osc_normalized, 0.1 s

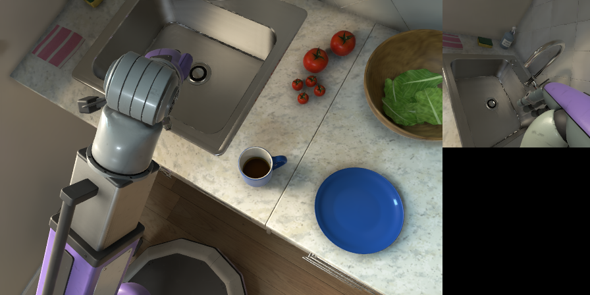R 430 -338 317, -5 8 -100, 98 -19 -6, 93, tips 15 -10 122, 21 103 119, 4 105 123, -13 105 119, -28 102 98. Camera 119 -431 858, 33 4 -94, -24 -96 -13

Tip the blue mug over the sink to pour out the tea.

[-0.028, -0.008, -0.050, 0.052, 0.036, -0.184, -1.00, 0.000, 0.000, 0.000, 0.000, 0.000, 0.000, 0.000, 0.000, 0.000, 0.000, 0.000, 0.000, 0.000, 0.000, 0.000]
